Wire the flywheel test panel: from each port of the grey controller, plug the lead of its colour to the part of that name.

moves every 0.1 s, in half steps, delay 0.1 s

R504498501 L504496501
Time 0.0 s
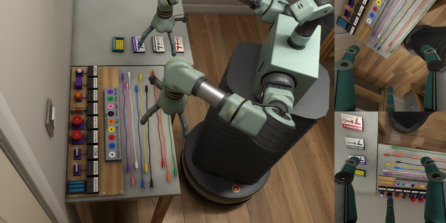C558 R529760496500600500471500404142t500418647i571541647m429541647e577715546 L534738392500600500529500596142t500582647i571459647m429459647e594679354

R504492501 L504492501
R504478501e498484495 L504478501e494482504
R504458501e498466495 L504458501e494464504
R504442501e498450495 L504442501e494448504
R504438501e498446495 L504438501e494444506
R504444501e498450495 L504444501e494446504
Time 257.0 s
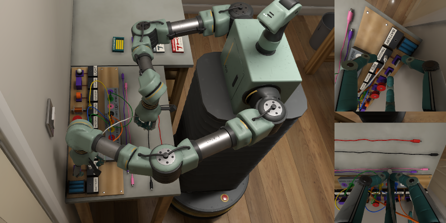C558 R518788412497600499459498409001t500488647i505505646m495505646e514738482 L466795372500600500459500409063t500537646i536479646m465480646e532727348

L503486497
L503490499
hold
hold
L503496503
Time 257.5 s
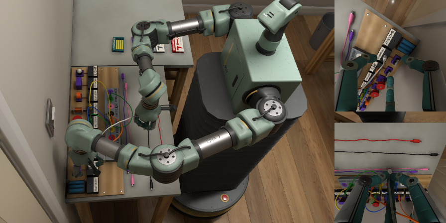C558 R518788412497600499459498409001t500488647i505505646m495505646e514738482 L466794371500600500459500409063t500537646i536479646m465480646e532726347

hold
L503494503t500506500i502499500m497498500
L503484503499500502500t500511500i506497500m493496500
L504468501499500504500t500510500i506497500
L504440501498500506500
L506416502499500510500
L505392504498500512500
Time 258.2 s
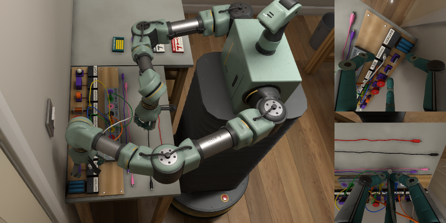C558 R518788412497600499459498409001t500488647i505505646m495505646e514738482 L466787371498600499459498409080t500548646i542476646m458476646e534721345

L506380502499500515500
L510376501500498513500
L520386498500496513500
L542408493500492506500
L566434487499488502500
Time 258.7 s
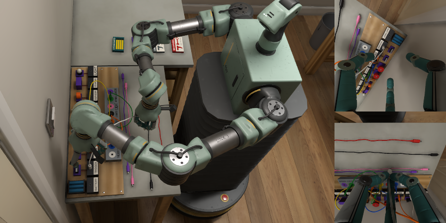C558 R518788412497600499459497409001t500488647i505505646m495505646e514738482 L469760370487599498462494408081t500548646i542476646m458476646e539707338

L592464479501484492500
R502496501 L608488474501480485500
R501496492 L618508471502478482500
R496496482 L620522471502478482500
R481498464499500502500 L617538472501478485500
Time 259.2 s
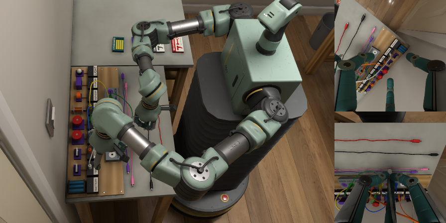C558 R518787411497600499459498409001t500488647i505505646m495505646e514738481 L489757365495600498474496404081t500548646i542476646m458476646e551705324

R462502451 L613550473499478491500
R436506440 L608562476499480496500
R416510437 L601570476499482497500
R403516444 L599576477499482497500
R402520452 L596580478499482497500
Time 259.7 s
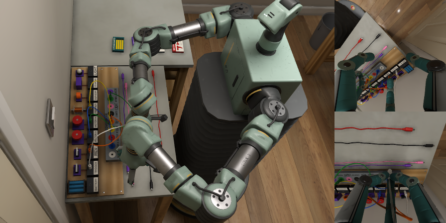C558 R503790398497600499459498409001t500488647i505505646m495505646e517736468 L515773358500600497491497400081t500548646i542476646m458476646e566715311

R414524466 L596580478498482495500
R432526477 L596580478498482493500
R455522489 L594578479499482491500
R473518497 L589578480498484493500
R489508501 L575572484499486497500
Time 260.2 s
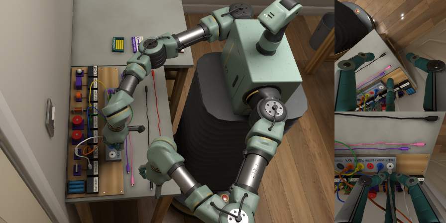C558 R489795392497600499459497409001t500488647i505505646m495505646e522735457 L536791352505600496504496400081t500548646i542476646m458476646e581724304

R497502503 L557564488499490504500
L535548495499494508500
L520534498499498510500
hold
hold
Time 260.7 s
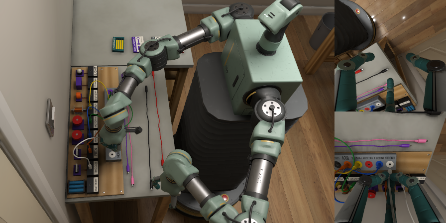C558 R488796392496600499459497409001t500488647i505505646m495505646e522736457 L544802350501600496509495401081t500548646i542476646m458476646e589729302

L501498503
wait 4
R503496503
hold
hold
Lt500490500i495503501m505503501
Li497502502m503502502
Lt500491500i497502502m503502502
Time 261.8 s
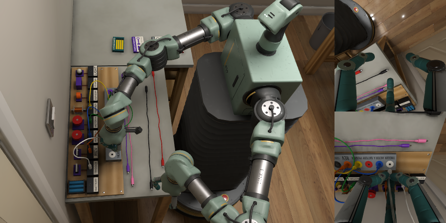C558 R488796392496600499459497409001t500488647i505505646m495505646e522736457 L544802350501600496509495401074t500543647i540477647m460477647e589729302

Li497502502m503502502
Li496502501m504502501
Li495503501m505503501
Li494503500m506503500
Li494503500m506503500
